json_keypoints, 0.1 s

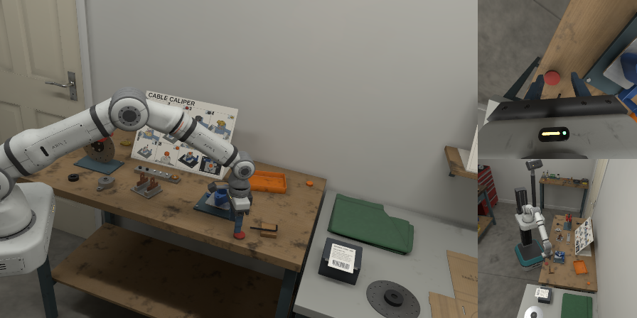R 739 -38 48, 0 1 -100, 1 100 1, 55. Base. Camera 379 -1023 852, 29 83 -47, 95 -28 10
{"arm": {"points": [738.9, -38.9, 167.8, 738.5, -75.5, 47.6, 739.1, -0.8, 48.1]}, "base": [0.0, 0.0, 0.000]}

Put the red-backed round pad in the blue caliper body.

{"arm": {"points": [745.5, -46.7, 162.5, 745.3, -83.5, 42.3, 745.9, -8.7, 42.7]}}
